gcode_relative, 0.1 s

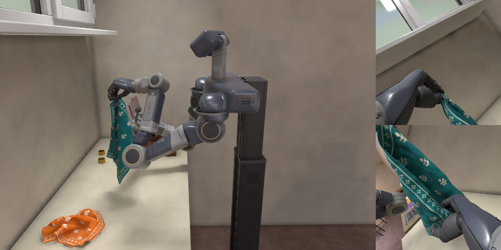R 426 -51 1056, -43 82 -38, 88 48 3, 30, tips 15 24 124, 21 69 126, 4 70 125, -12 70 122, -28 72 109. L 476 -26 1293, 61 -29 -74, -71 23 -67, 0, tips 15 -42 125, 22 -52 126, 6 -47 124, -12 -47 122, -28 -49 109. Base. Camera 183 1204 1542, -2 -96 -29, -100 2 0

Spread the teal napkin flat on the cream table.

T1 G91 G1 X0.0 Y0.0 Z0.0 A0.0 B0.0 C0.0 S29.8
